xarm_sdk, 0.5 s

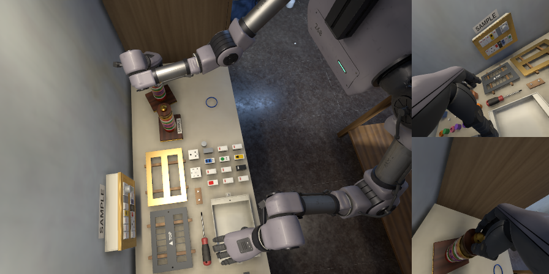R 542 -356 225, 0 1 -100, -51 -86 -1, 23, tips 15 27 125, 22 65 126, 5 65 125, -12 42 57, -28 40 52. L 433 359 258, 0 0 -100, -100 0 0, 96, tips 15 12 123, 26 -105 124, 5 -106 125, -16 -106 122, -40 -102 103. Base. Camera 505 304 1062, -11 -34 -93, -95 30 0
right.set_servo_cartesian([542.4, -356.4, 225.4, -179.5, 0.4, -30.5])
right.set_gripper_position(206)
right.move_thumb(15.1, 27.0, 124.8)
right.move_index(22.1, 65.3, 126.1)
right.move_middle(5.0, 65.1, 125.4)
right.move_ring(-11.7, 42.1, 56.7)
right.move_little(-27.6, 39.8, 51.9)
left.set_servo_cartesian([433.3, 359.0, 258.4, 180.0, 0.0, -90.0])
left.set_gripper_position(850)
left.move_thumb(15.0, 12.0, 123.1)
left.move_index(25.9, -105.4, 124.4)
left.move_middle(5.0, -106.2, 125.3)
left.move_ring(-16.1, -106.3, 121.7)
left.move_little(-39.7, -102.0, 103.2)
base.move(0.0, 0.0, 0.0)

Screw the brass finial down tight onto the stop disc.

right.set_servo_cartesian([541.0, -355.4, 224.3, -179.6, -0.1, 36.1])
right.set_gripper_position(305)
right.move_thumb(14.8, 22.7, 124.8)
right.move_index(23.1, 72.3, 126.1)
right.move_middle(5.0, 71.2, 125.4)
right.move_ring(-11.5, 40.2, 64.5)
right.move_little(-27.6, 38.5, 57.4)
left.set_servo_cartesian([433.1, 359.0, 258.3, 180.0, 0.0, -90.0])
